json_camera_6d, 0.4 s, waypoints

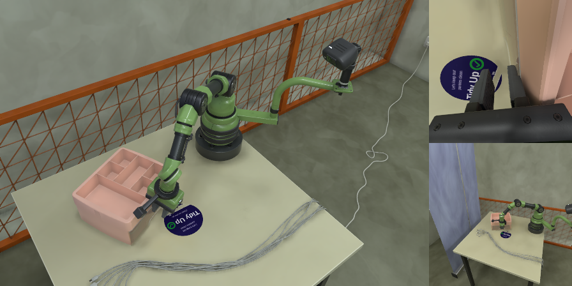R -158 196 1143, -22 64 74, -85 -49 17, 23. Camera 995, 4 -73 -68
{"arm": {"position": [-0.158, 0.196, 1.143], "rotation": [-0.468, 0.591, -0.657, -0.855, -0.491, 0.168], "gripper": 0.023}}

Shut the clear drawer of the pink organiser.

{"arm": {"position": [-0.137, 0.187, 1.121], "rotation": [-0.468, 0.591, -0.657, -0.855, -0.491, 0.167], "gripper": 0.024}}
